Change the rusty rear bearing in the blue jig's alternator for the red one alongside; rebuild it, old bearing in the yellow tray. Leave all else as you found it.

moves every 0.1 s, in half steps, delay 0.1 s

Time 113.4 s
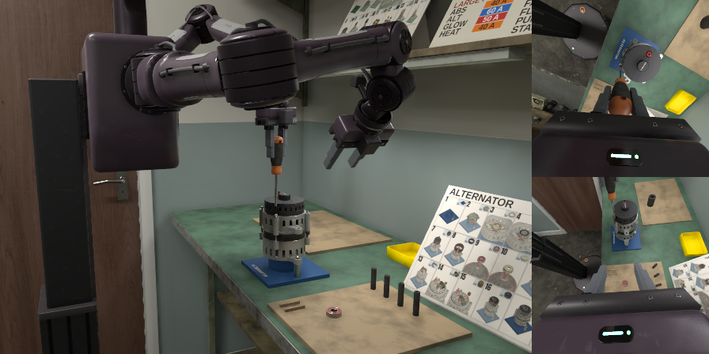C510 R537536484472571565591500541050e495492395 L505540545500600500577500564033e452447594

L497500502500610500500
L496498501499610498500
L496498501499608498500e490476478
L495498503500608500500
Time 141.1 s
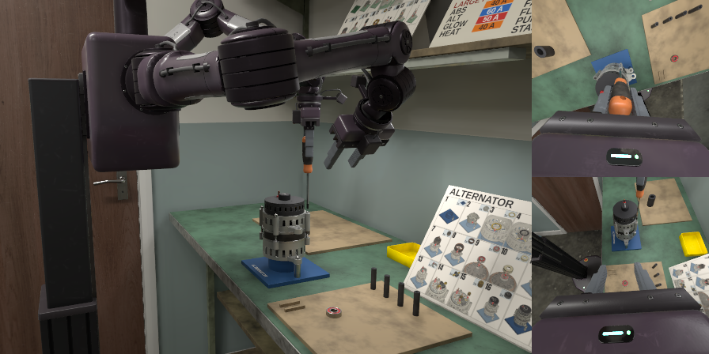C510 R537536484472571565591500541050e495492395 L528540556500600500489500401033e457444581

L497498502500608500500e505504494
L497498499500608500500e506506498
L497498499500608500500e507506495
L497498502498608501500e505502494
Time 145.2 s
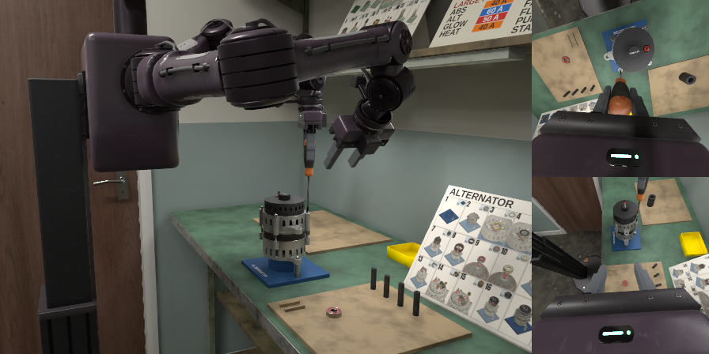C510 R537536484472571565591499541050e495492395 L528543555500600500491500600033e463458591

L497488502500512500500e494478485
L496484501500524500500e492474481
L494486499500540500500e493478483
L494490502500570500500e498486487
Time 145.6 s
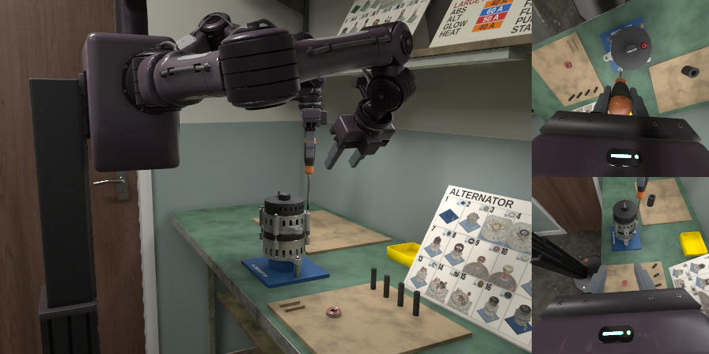C510 R537536484471571565591500541050e495492395 L528541555500600500501500600033e461454589

L495496503500596500500e498488487
L497498502500606500500
L497498502500606500500
L496498501499608498500e492476474
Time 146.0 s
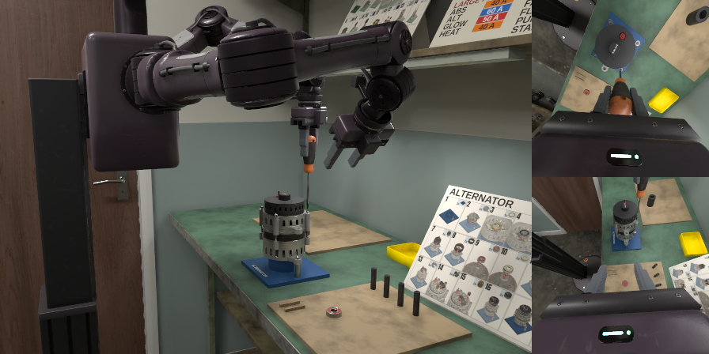C510 R537536484472571565591500541050e495492395 L528540556500600500569500572033e460450586

L496500501499608498500
L497498502502608499500
L496498501502608499500e500492483
L497498502500608500500e503498493
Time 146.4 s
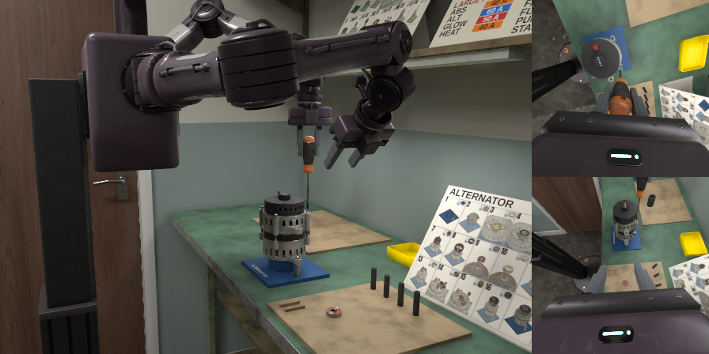C510 R537536484471571565591500541050e495492395 L528540555500600501600500498033e457445581

L497498502500610500500e506504498
L497498502500610500500e505504497
L497500502500608500500e505506497
L496498501500608500500e505504497
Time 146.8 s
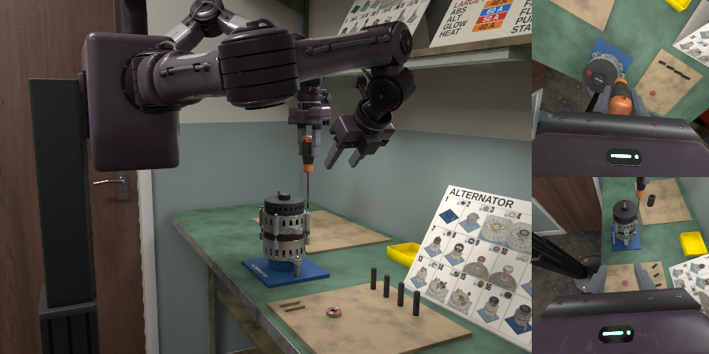C510 R537536484471571565591500541050e495492395 L528540556500600500566500425033e457444581

L496498501500608500500e504502495
L497498502500608500500e504500492
L497498502500608500500e505504494
L497498499500610500500e506506498
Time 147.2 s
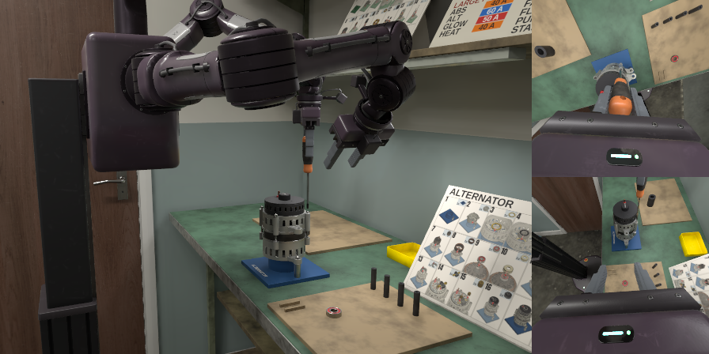C510 R537536484472571565591499541050e495492395 L528540556500600501490501401033e457444581

L497498499498610501500e506506498
L497498502498608501500e504502495
L497500502500608500500e503500493
L496498501500610500500e504502495
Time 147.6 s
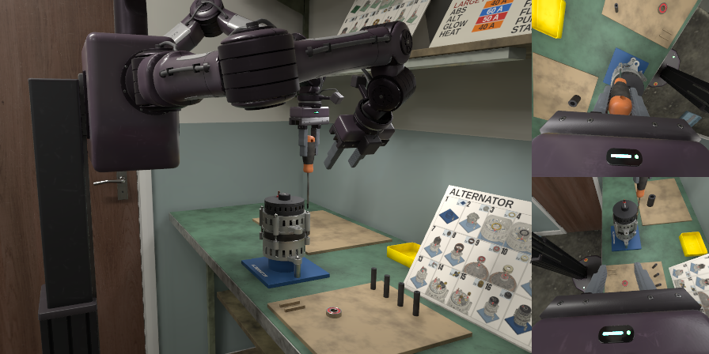C510 R537536484472571565591500541050e495492395 L528540556500600500426500432033e457444581

L496498501500602500500e505502494
L496498501500562500500
L496498501500522500500
hold
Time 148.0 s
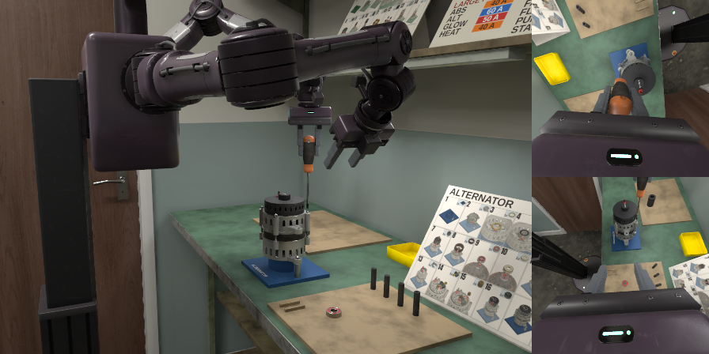C510 R537536484472571565591500541050e495492395 L528540555500600500400500495033e457443580

hold
L497504502
L498510501
L498514501
L497512502500492500500
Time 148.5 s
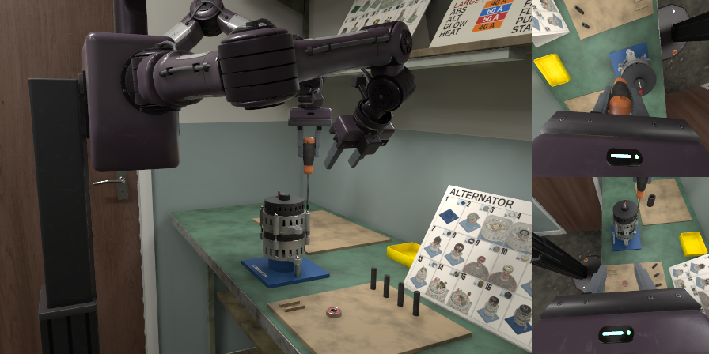C510 R537536484472571565591500541050e495492395 L528541555500600500400500496033e457444580

L497508502500452500500
L497506502499410498500
L497506502499390498500
L497506502499386498500
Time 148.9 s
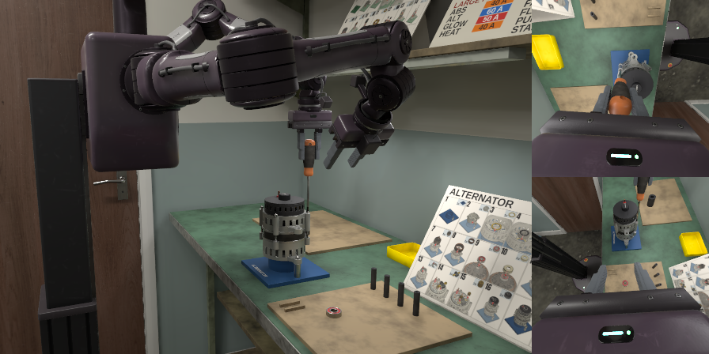C510 R537536484472571565591499541050e495492395 L528543555500600500408500462033e459447583

L497506502499384498500
L497506502499384498500
L497506502499384498500
L497506502499384498500e512528514
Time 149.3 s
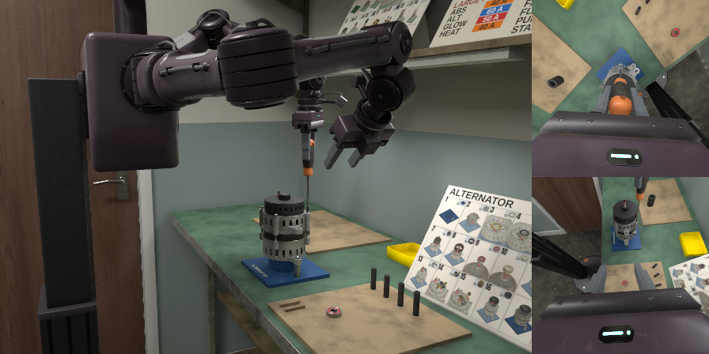C510 R537536484472571565591500541050e495492395 L528543555500600500459500409033e461453588

L497506502499386498500e508516504
L496506501500386500500e505504497
L497506499500384500500e506506498
L497506499502384499500e505506497
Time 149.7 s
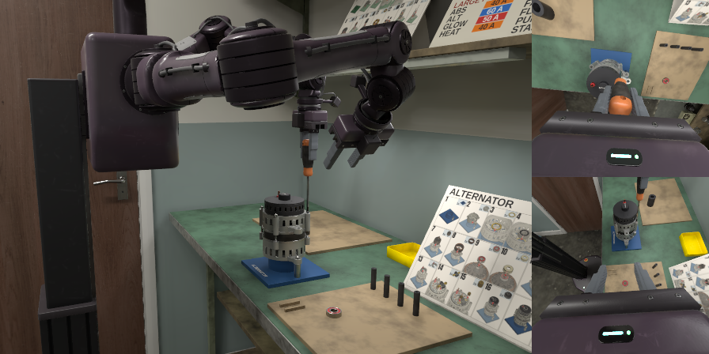C510 R537536484472571565591500541050e495492395 L528543556500600500543500410033e462456590

L496506501499386498500e503504498
L497506502499386498500e504508502
L497506502499384498500e504506499
L497506502500384500500e504502495
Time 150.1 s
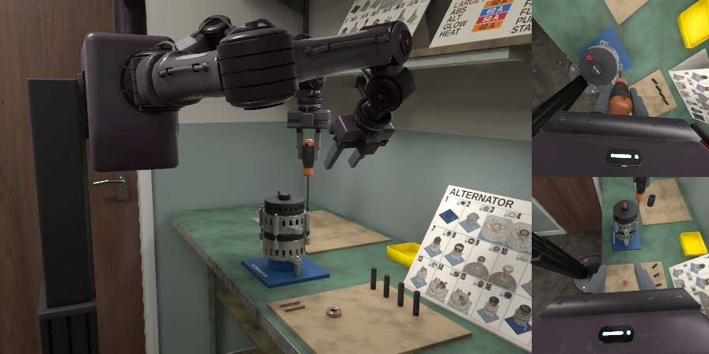C510 R537536484472571565591499541050e495492395 L528542555500600500599500485033e462456590

L498506501500386500500e505504497
L498506501502386499500e505504497
L496506501502384499500e503504498
L497506502501384497500e503506501
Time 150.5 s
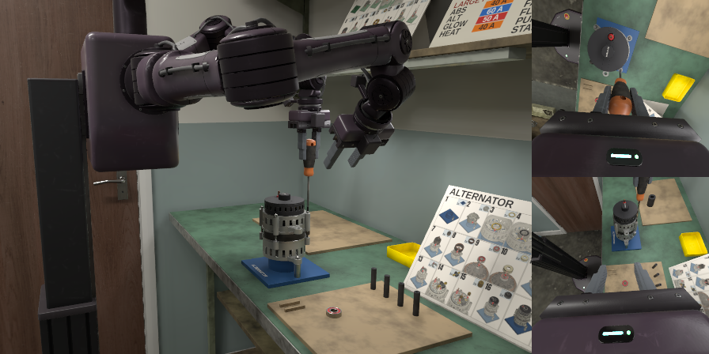C510 R537536484472571565591499541050e495492395 L528542555500600500576500565033e462456589

L497506502499386498500e503504498
L498506504500392500500
L497506502500432500500
hold
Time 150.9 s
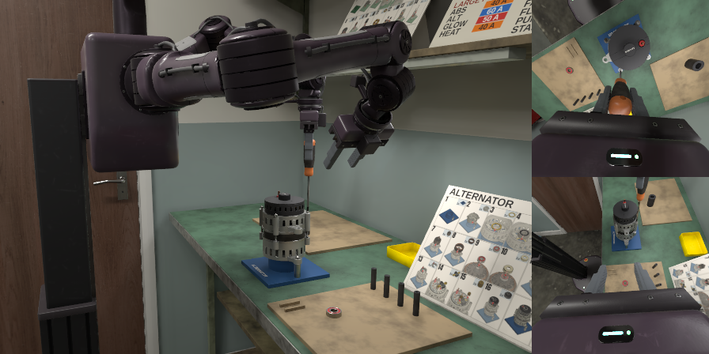C510 R537536484472571565591499541050e495492395 L528542555500600500501500600033e462456590

hold
hold
L497498502500504500500
L497488502500512500500e498488489
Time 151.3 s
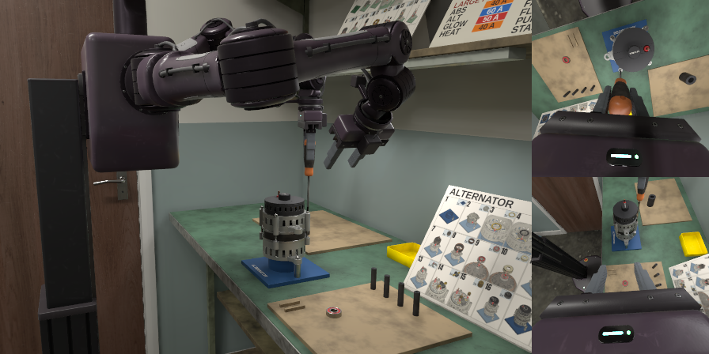C510 R537536484472571565591500541050e495492395 L528542555500600500491500600033e463457591

L496484501500524500500e496482488
L494486499502540499500e498484487
L494492499502570499500e497484485
L496496501500596500500e495480482
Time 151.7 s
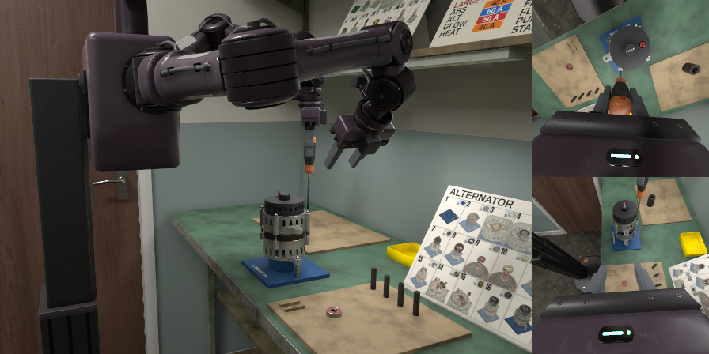C510 R537536484471571565591500541050e495492395 L528540555500600500510500600033e461454589

L497496502500606500500
L497498502500606500500
L497500502500608500500e492478474
L497498502500608500500
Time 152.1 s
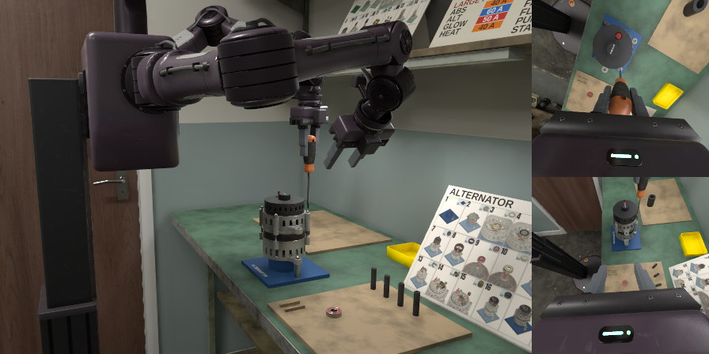C510 R537536484472571565591500541050e495492395 L528540555500600500576500565033e460449586

L496496501500608500500
L496498501500608500500
L495500503500610500500e502496492
L497498502499610498500e504502499
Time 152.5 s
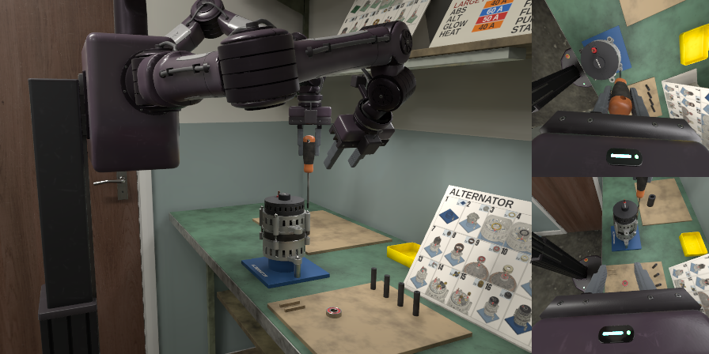C510 R537536484471571565591500541050e495492395 L528540555500600500600500498033e457444581

L497498502499608498500e505502497
L497498502500608500500e505504494
L496498501500608500500e505504494
L497498499500608500500e508506497
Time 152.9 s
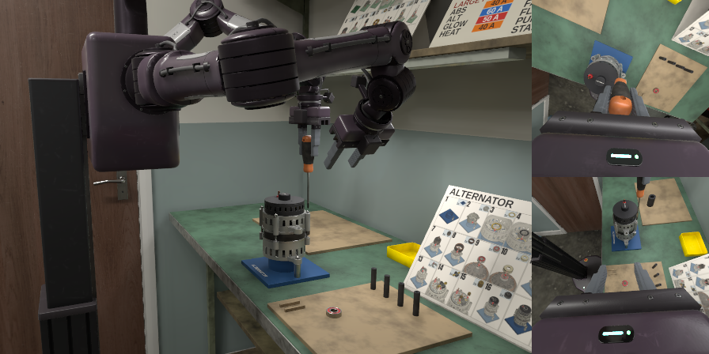C510 R537536484471571565591500541050e495492395 L528540556500600500558500418033e457444581

L496498501500608500500e507504495
L496500501500610500500e505502494
L497498502500610500500e504504495
L497498502500608500500e504504495
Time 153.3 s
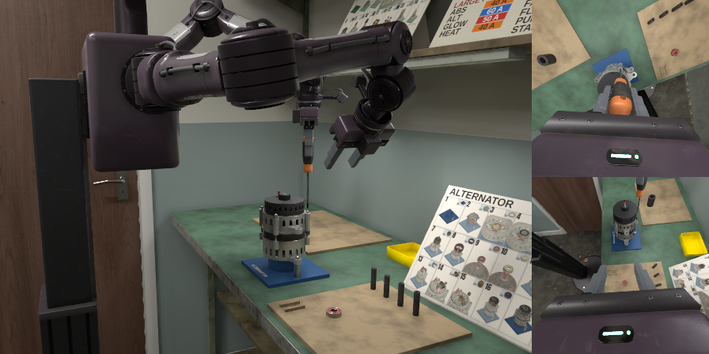C510 R537536484472571565591500541050e495492395 L528540555500600500479500402033e457444581

L496498501500608500500e503502493
L496498501500608500500e507502495
L496498501500610500500e507504495
L498498501500602500500e506506498
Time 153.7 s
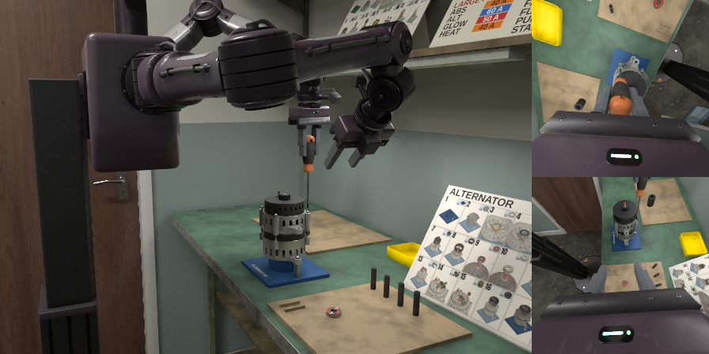C510 R537536484471571565591500541050e495492395 L528540555500600500414500449033e457444581

L497498502500562500500
L496498501500522500500
hold
hold
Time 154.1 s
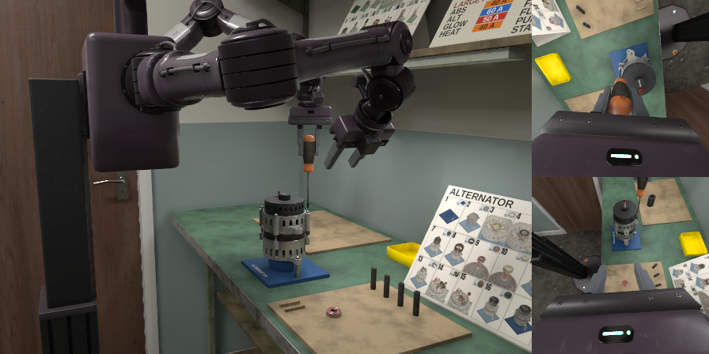C510 R537536484471571565591500541050e495492395 L528540556500600500400500496033e457444581

L497504499
L497510499
L497514502
L497512502500492500500
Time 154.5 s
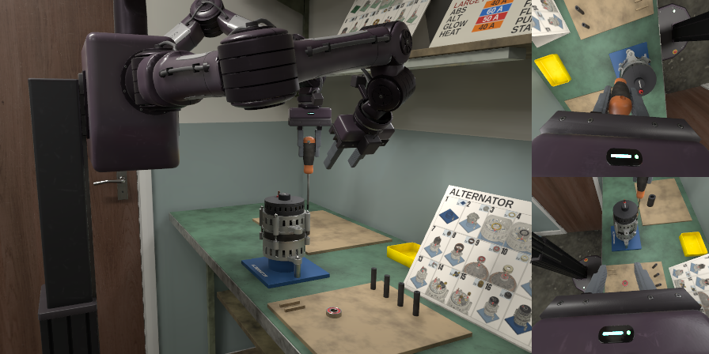C510 R537536484472571565591500541050e495492395 L528541555500600500400500496033e457444581

L497508502500452500500
L496506501499410498500
L497506502499390498500
L497506502497386499500
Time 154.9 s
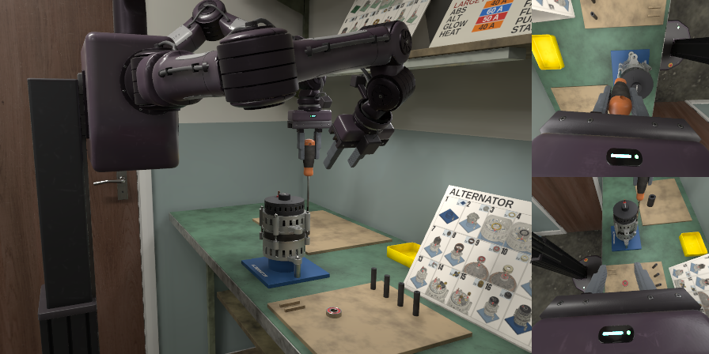C510 R537536484472571565591499541050e495492395 L528542555500600501408500462033e459447583

L497506502497384499500
L497506502499384498500
L496506501499384498500
L496506501499384498500e508520509
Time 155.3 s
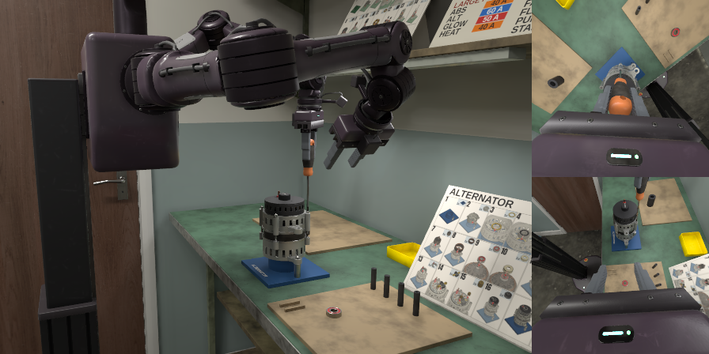C510 R537536484472571565591500541050e495492395 L528542555500600500469500405033e461453588

L497506502499386498500e507512503
L496506501499384498500e506508501
L497506499499384498500e505502497
L498506501500384500500e505506497
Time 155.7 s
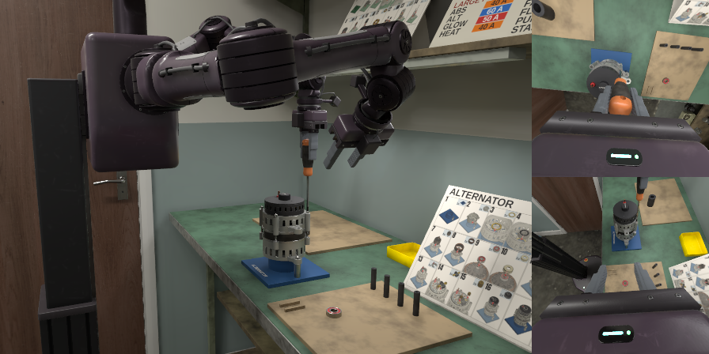C510 R537536484472571565591499541050e495492395 L528542555500600500543500410033e462456590

L498506501500386500500e505506497
L496506501499386498500e502502499
L496506501499384498500e503504501
L497506502499384498500e504506499
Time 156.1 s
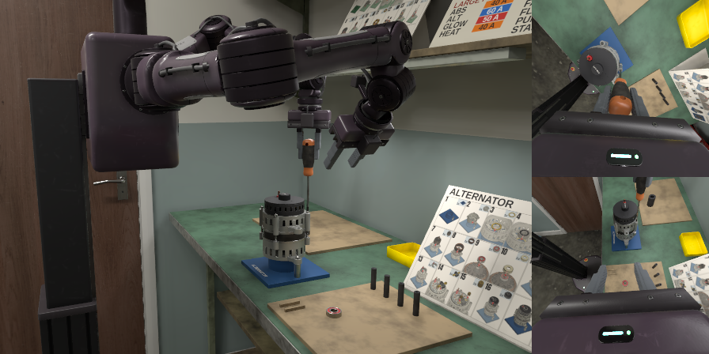C510 R537536484472571565591500541050e495492395 L528542555500600500599500485033e462455589

L497506502500386500500e506508498
L498506501500384500500e506508498
L497506502500384500500e504502495
L496506501500384500500e503504498
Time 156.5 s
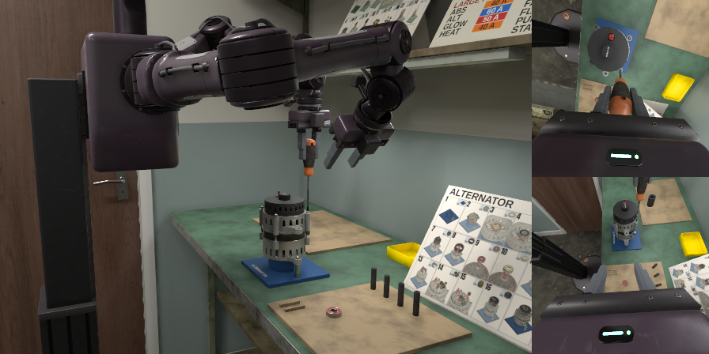C510 R537536484472571565591499541050e495492395 L528542555500600500576500566033e462456590

L496506501502384499500e504508499
L497506502500394500500
L497506502500434500500
L497506502500476500500
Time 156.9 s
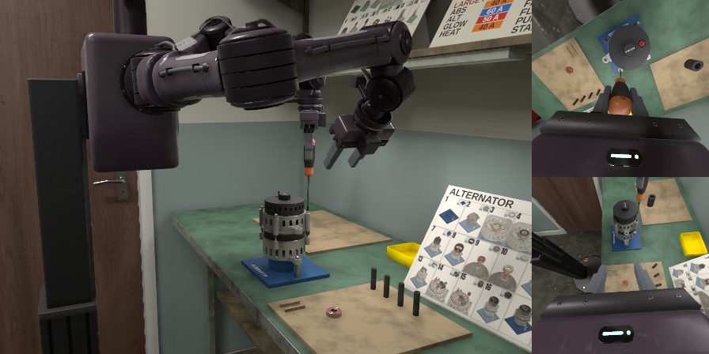C510 R537536484472571565591499541050e495492395 L528542555500600500501500600033e463457590

L497506502499494498500
hold
hold
L496498501500506500500e499488488
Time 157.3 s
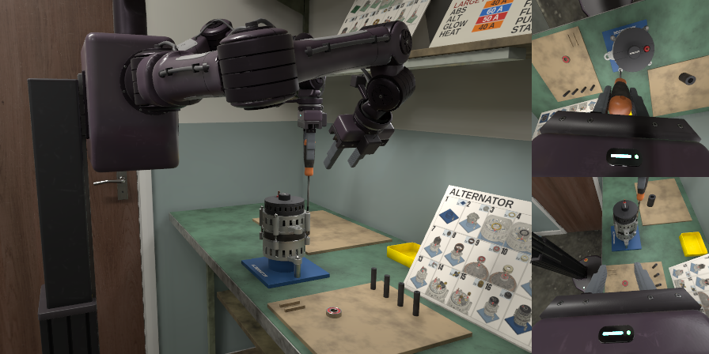C510 R537536484472571565591499541050e495492395 L528542555500600500490500600033e463458591

L496488501500514500500e494476485
L496484501500526500500e492474481
L496486501500540500500e495478482
L494490502500568500500e498488487
